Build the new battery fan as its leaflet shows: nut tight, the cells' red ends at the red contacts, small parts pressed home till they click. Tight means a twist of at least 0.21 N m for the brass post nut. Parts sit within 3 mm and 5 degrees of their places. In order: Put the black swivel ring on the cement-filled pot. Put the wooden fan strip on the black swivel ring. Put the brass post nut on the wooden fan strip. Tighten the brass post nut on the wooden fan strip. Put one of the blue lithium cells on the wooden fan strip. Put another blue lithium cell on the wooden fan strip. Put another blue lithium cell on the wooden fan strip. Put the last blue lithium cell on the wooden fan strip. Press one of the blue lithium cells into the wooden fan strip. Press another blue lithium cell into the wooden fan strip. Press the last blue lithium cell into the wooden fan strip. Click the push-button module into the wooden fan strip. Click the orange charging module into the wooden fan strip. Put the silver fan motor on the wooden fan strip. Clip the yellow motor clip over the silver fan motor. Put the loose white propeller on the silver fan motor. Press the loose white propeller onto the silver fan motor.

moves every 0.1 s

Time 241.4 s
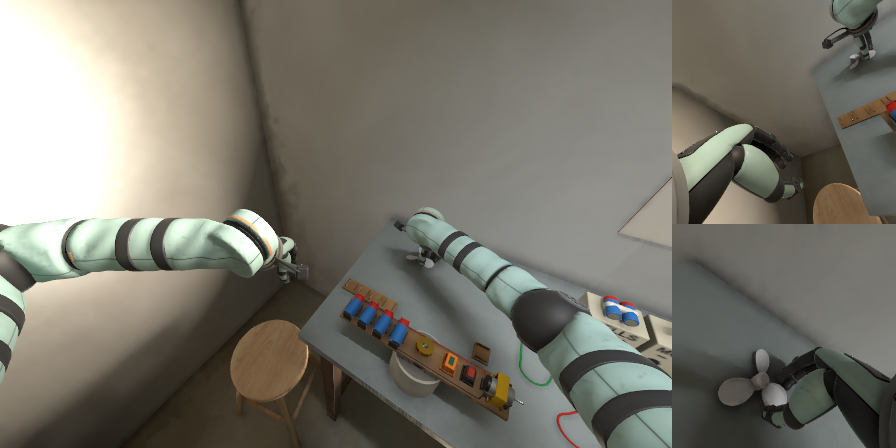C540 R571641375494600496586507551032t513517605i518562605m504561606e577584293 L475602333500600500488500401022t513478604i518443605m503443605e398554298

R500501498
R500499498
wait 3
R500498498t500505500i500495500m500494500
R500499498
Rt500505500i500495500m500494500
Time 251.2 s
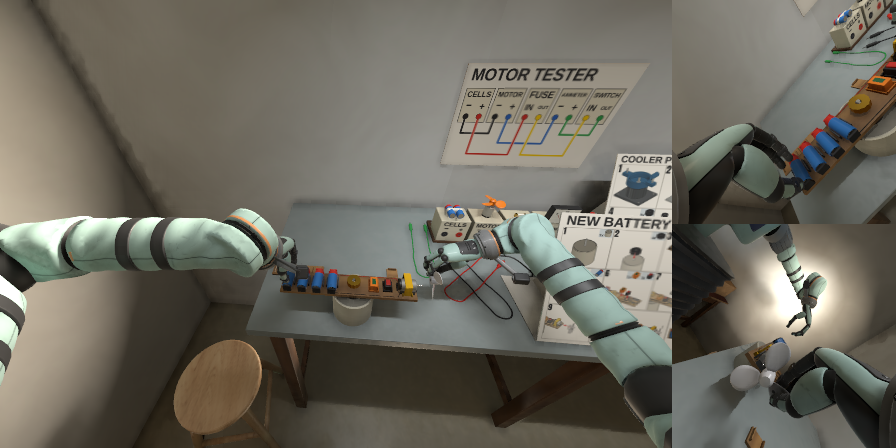C540 R556614343457589513410458492000t512533604i517544604m503542604e606593271 L475601333500600500488500401022t513478604i518443605m503443605e398554298

R499499499
hold
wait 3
R499499498500501500500
R498500496
R497501494499501501500
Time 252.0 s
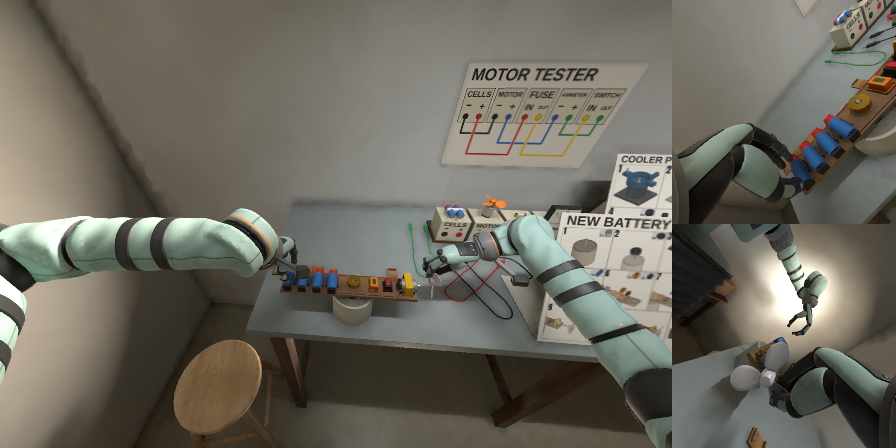C540 R556615342457589513410458493000t512533604i517544604m503542604e607594270 L475602333500600500488500401022t513478604i518443605m503443605e398554298

R495501493498501501500
R494501494499501501500
R494501495499501501500
R494500497
R494499499
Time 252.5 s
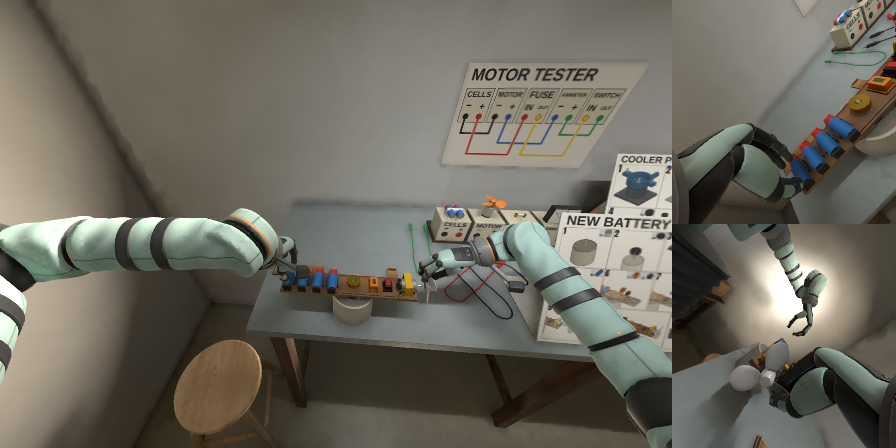C540 R553616340456589511410456496000t512533604i517544604m503542604e607596268 L475601333500600500488500401022t513478604i518443605m503443605e398554298

R494498499
R494498499
R494498499
R494498500
R496498500
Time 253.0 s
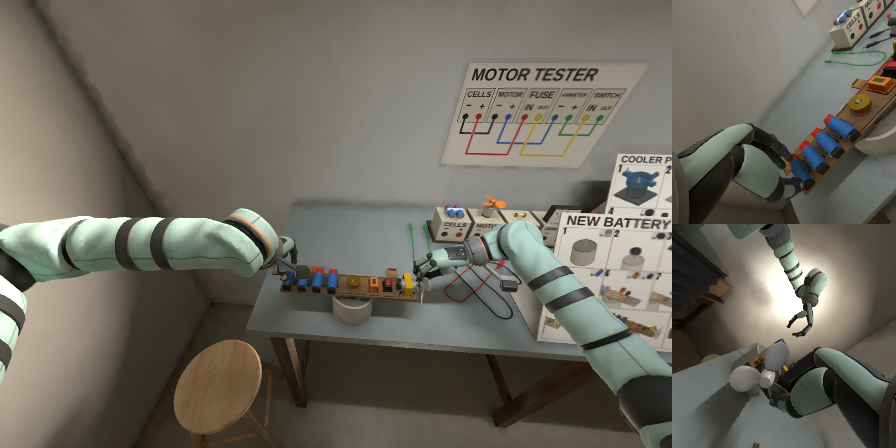C540 R550616340456589511410456495000t512533604i517544604m503542604e605596269 L475602333500600500488500401022t513478604i518443605m503443605e398554298

R497499499
hold
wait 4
R499498499t499506498i500498500m501497499
Rt500501500i500499500m500499500
Rt500499500i500501500m500501500
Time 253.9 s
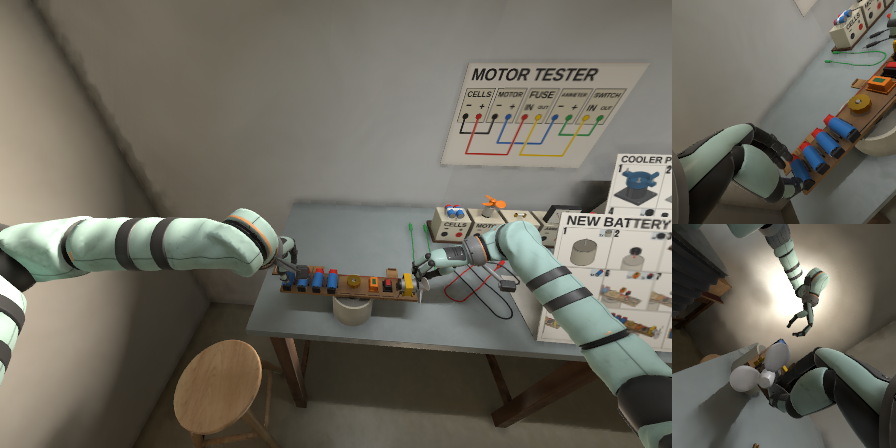C540 R549616340456589511410456495000t512532604i517544605m503542605e605597269 L475602333500600500488500401022t513478604i518443605m503443605e398554298

Rt500499500i500502500m500502500
R500498499t499498500i500503500m500503500
R501498499t499498500i500503500m500503500
R502499498t500494500i500506500m500508500
R503499498t500496500i500506501m500508501
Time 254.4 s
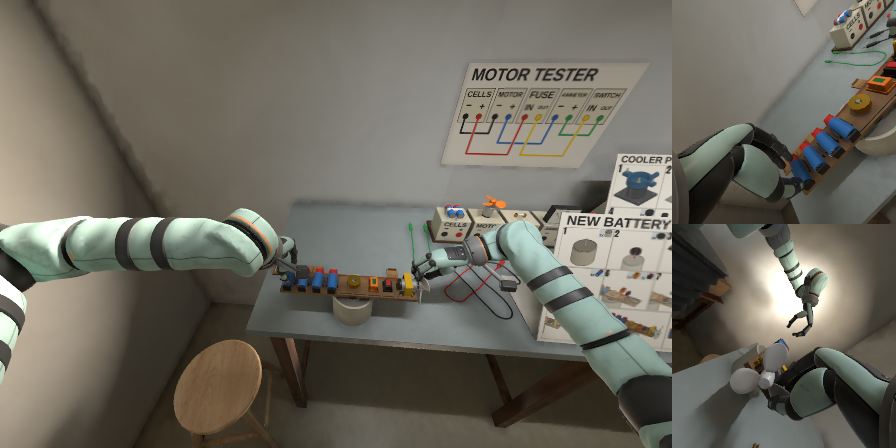C540 R549616340456589511410456495006t512529604i517548605m503546604e605597269 L475602333500600500488500401022t513478604i518443605m503443605e398554298

R502496499t501497500
R501493499i500503500
R500489499
R500485499
R500484499m501501500
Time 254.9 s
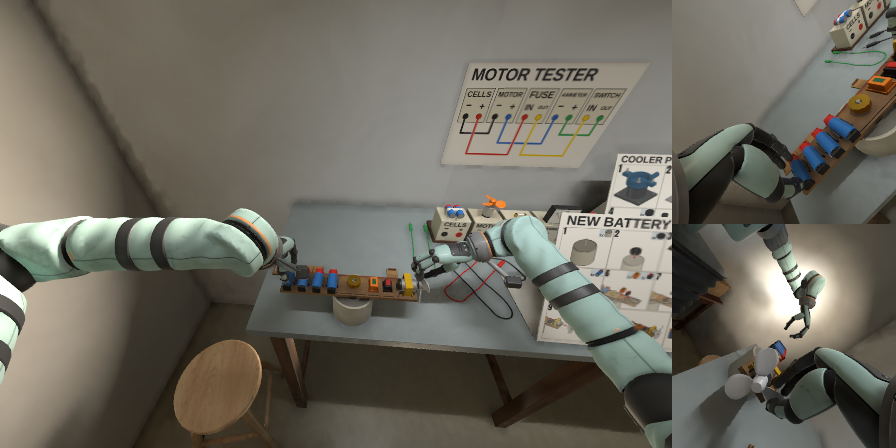C540 R550613340456589511410456495014t513526604i517553605m503552605e607595269 L475602333500600500488500401022t513478604i518443605m503443605e398554298

R500484499
R500488499
R500492499
hold
hold
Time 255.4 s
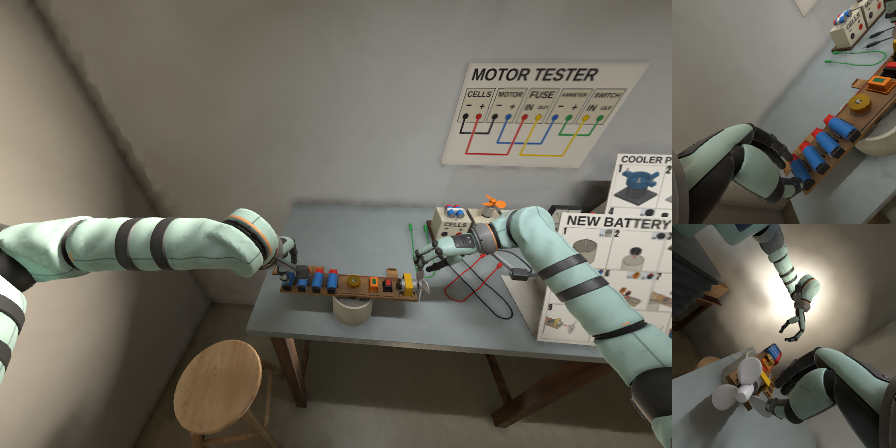C540 R550607340456589511410456495015t513526604i517553605m504553605e608592270 L475602333500600500488500401022t513478604i518443605m503443605e398554298

hold
R499498498500501499500t500494500i500506500m500505500
R498497497499501498500t500488500i500511500m500511500
R497496496499501496500t500484500i500516500m500515500
R495494496498502495500t500482500i500518500m500517500
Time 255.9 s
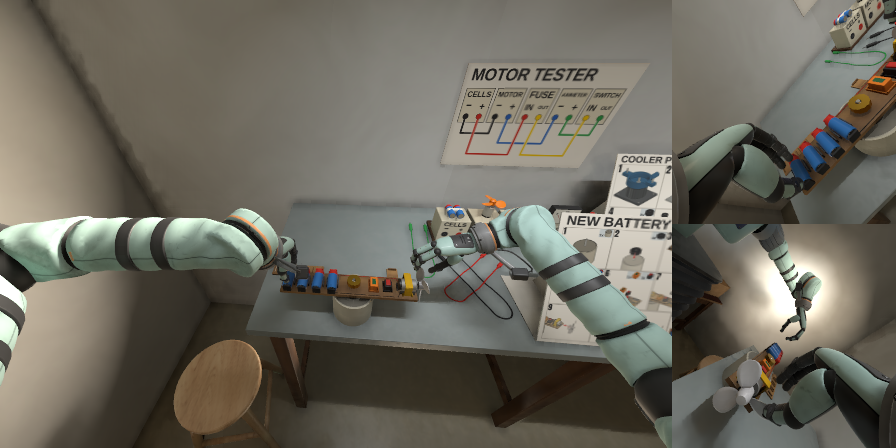C540 R550607340458590511409458497029t513519605i517560605m504560606e608592270 L475602333500600500488500401022t513478604i518443605m503443605e398554298

R494494496497502494500t500482500i500518500m500518500
R495494495497502493500
R494494495498502493500
R494493495498502494500
R495494495497502494500
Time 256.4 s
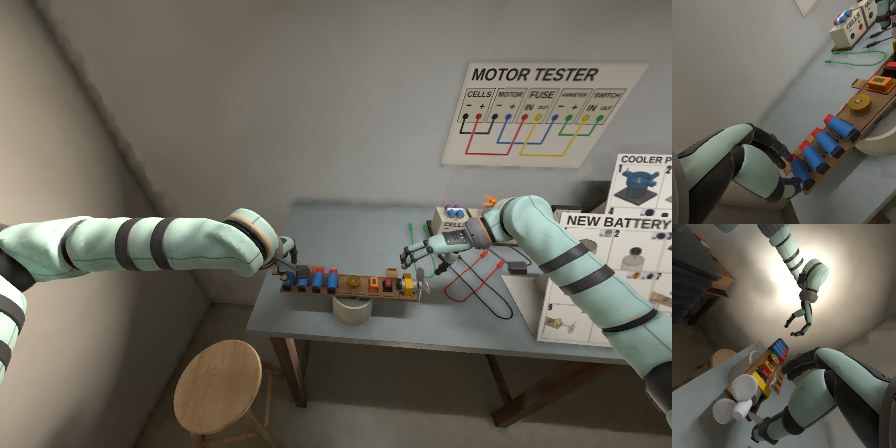C540 R547604337471595508404471503069t513499605i518580605m504580606e610587272 L475602333500600500488500401022t513478604i518443605m503443605e398554298

R495494495497502494500
R494494495497502494500
R494494495498502494500
R495494496498502493500
R495494496497501494500
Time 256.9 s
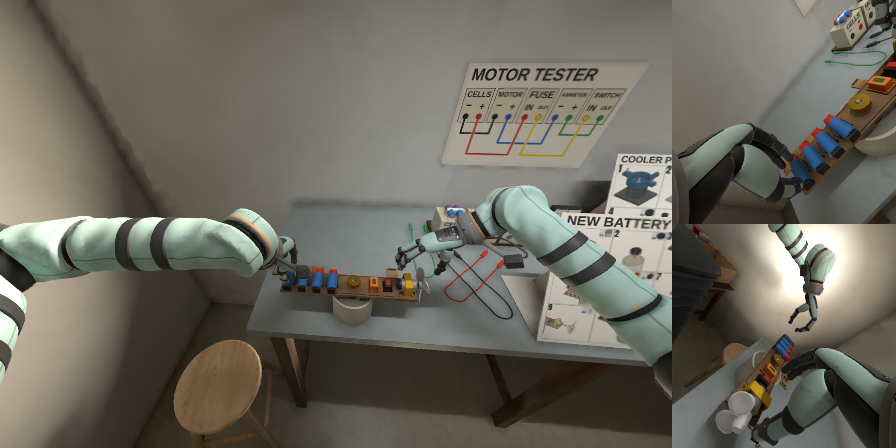C540 R545602335483599504402483508070t513498605i518580605m504580606e611582274 L475602333500600500488500401022t513478604i518443605m503443605e398554298

R496495497498501496500
R497497497499501498500
hold
hold
R500498499
hold
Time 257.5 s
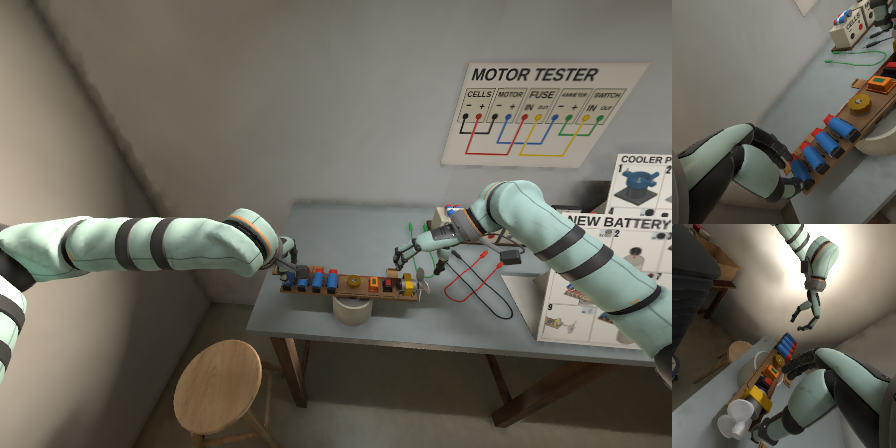C540 R544601334487599501401487510070t513498605i518580605m504580606e611580276 L475602333500600500488500401022t513478604i518443605m503443605e398554298

R500498499500500499500
hold
hold
hold
R500502499
R500506499
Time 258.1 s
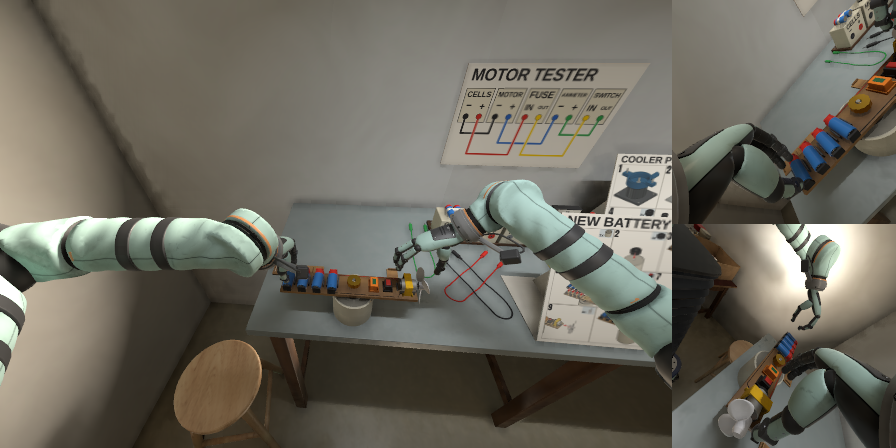C540 R544602334488599501401488510070t513498605i518580605m504580606e611580276 L475602333500600500488500401022t513478604i518443605m503443605e398554298

R500511499
R500514499500500501500
R500515499
R500514498
R500512498
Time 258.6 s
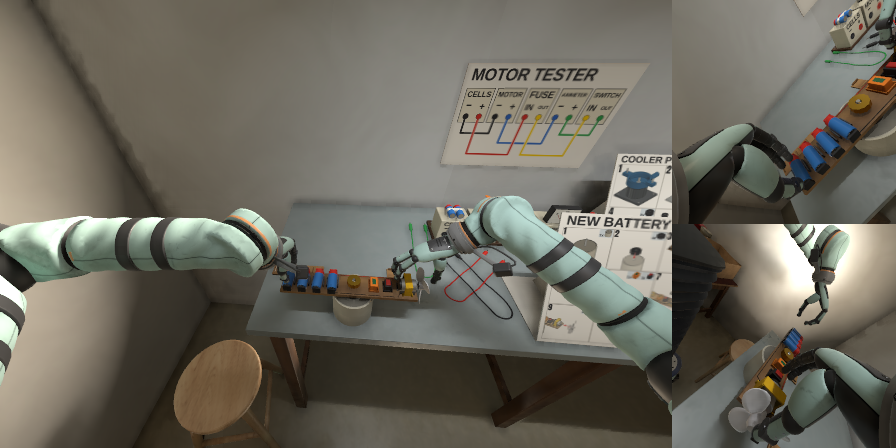C540 R544609334487599501401487509070t513498605i518580605m504580606e610584274 L475602333500600500488500401022t513478604i518443605m503443605e398554298

R500510499
R500507499
R500504499
hold
hold
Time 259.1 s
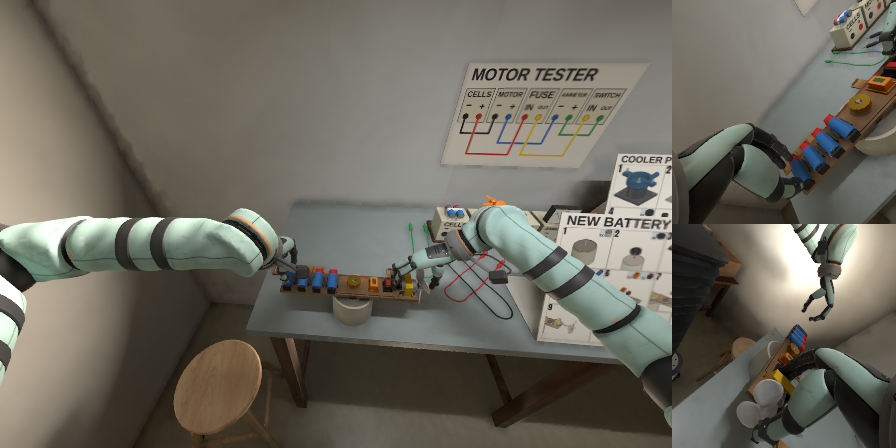C540 R544614334487599501401487510070t513498605i518580605m504580606e609587273 L475602333500600500488500401022t513478604i518443605m503443605e398554298

hold
R499499499t500505500i500494500m500495500
R499500499t500510500m500490500
Ri500494500
Rt500499500i500499500m500500499
Rt500509501i500493501m500498500
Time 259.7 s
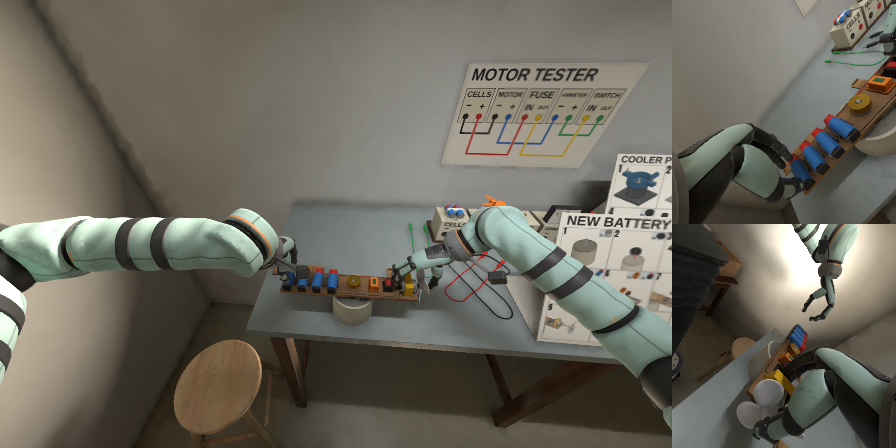C540 R544614334487599501401487509063t513501604i517576605m504576605e609587273 L475602333500600500488500401022t513478604i518443605m503443605e398554298

Rt501523499i500485500m500494499
Rt502537495i500477498m500488499
Rt503538493i499475497m500487498
R500499499t503538492i499474496m500486498
hold
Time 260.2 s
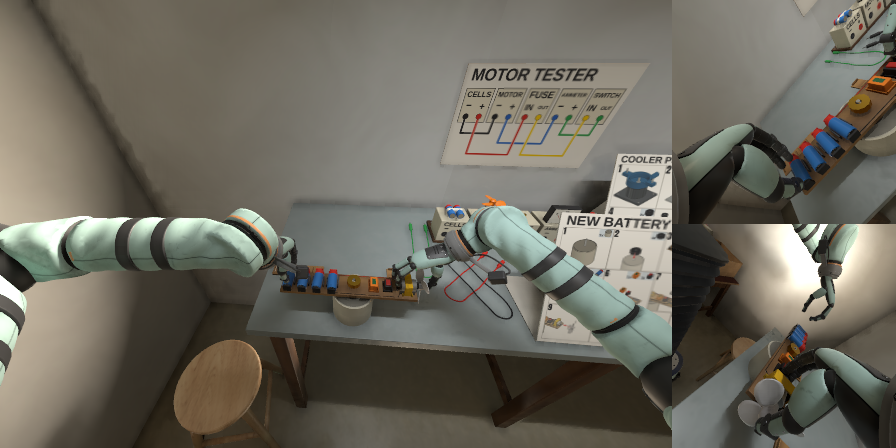C540 R544614334487599501401487510058t513504605i517574605m503575605e609587273 L475602333500600500488500401022t513478604i518443605m503443605e398554298

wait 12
R500500499
hold
Rt502537492
hold
hold
hold
hold
hold
Rt501528496i500481498m500490499 L500495499t500504500i500497500m500497500
R500501499t500510500i500493500m500497500 L500491499t500509500i500491500m500491500
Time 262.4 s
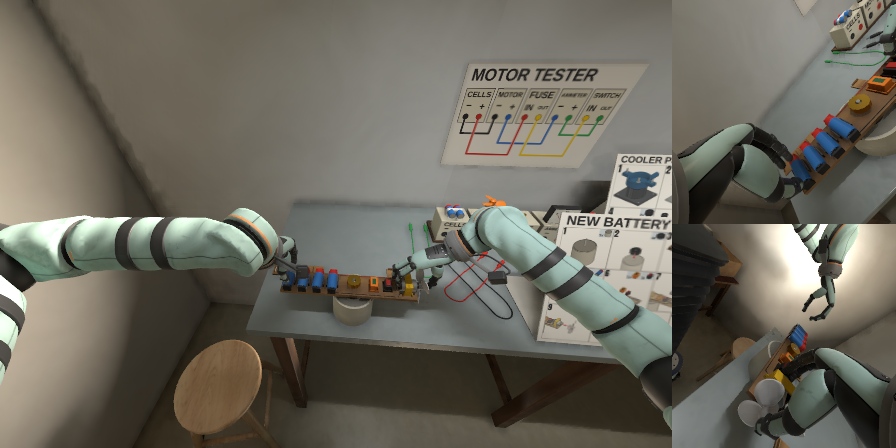C540 R544614334487599501401487510058t513504605i517574605m503575605e609587273 L475601333500600500488500401022t513478604i518443605m503443605e398553298

Rt500499500i500501500m500501500 L500486499t500514500i500486500m500486500
Rt500499500i500501500m500501500 L500481499t500516500i500484500m500484500
Rt500499500i500502500m500502500 L500478499
R500499499t500499500i500502500m500502500 L500476499
R500495499t500494500i500505500m500506500 L500477499
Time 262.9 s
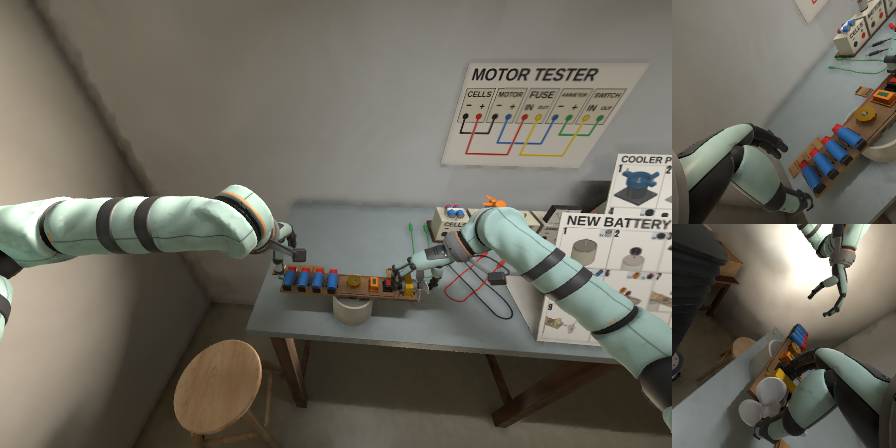C540 R544615334487599501401487510064t512501604i518577605m503578605e609587273 L475591333500600500488500401058t513496605i518425605m503425605e398547298

R500491499i500506500 L500479499
R500486499t500496500i500504500m500503500 L500484499
R500482498t501500500i500501500 L500489499
R499476497i500499500m500499500 L500494499
R499472496
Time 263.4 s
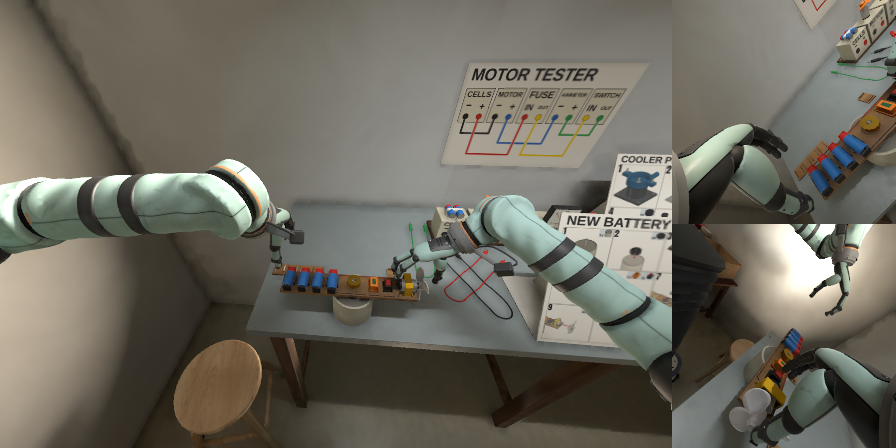C540 R544607334487599501401487510072t513497604i518582605m503582605e610583274 L475584333500600500488500401060t513497604i518425605m503424605e398542298

R499468493
R500464492
R499463491
R499466491
R499474493
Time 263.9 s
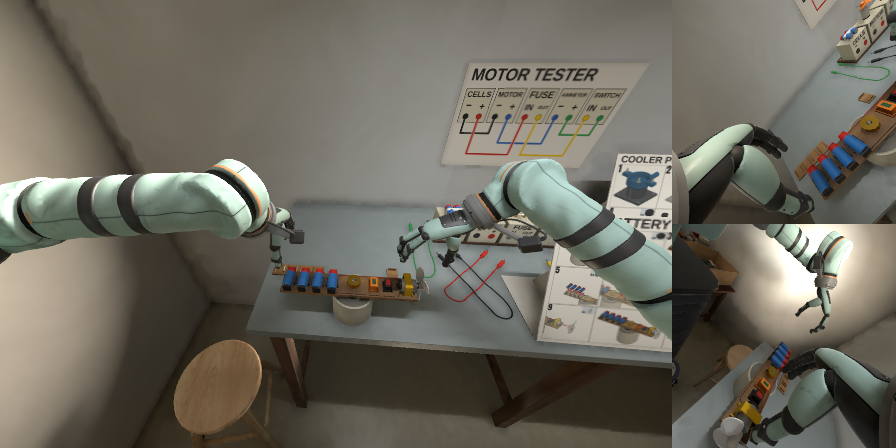C540 R544590331487599501401487510072t513497604i518581605m503581605e614572276 L475584333500600500488500401060t513497604i518425605m503424605e398543298

R499483496
hold
R500497499
hold
hold
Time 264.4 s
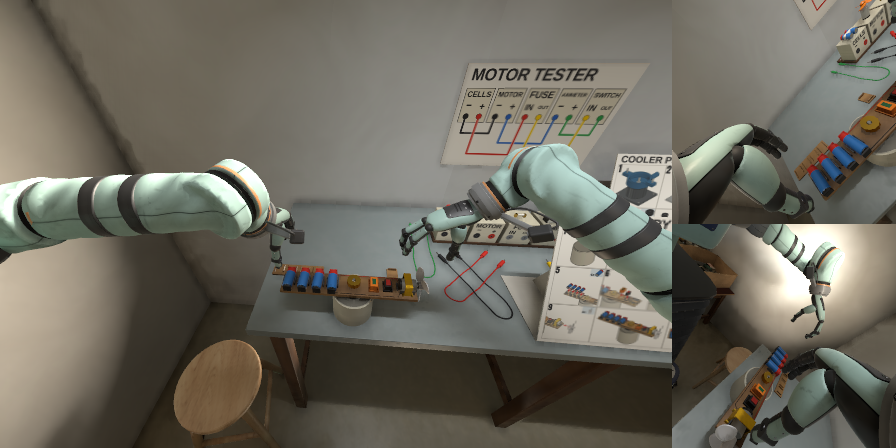C540 R544584329487599501401487510072t513497604i518581605m503581605e614569276 L475584333500600500488500401060t513497604i518425605m503424605e398543298

hold
hold
hold
hold
hold
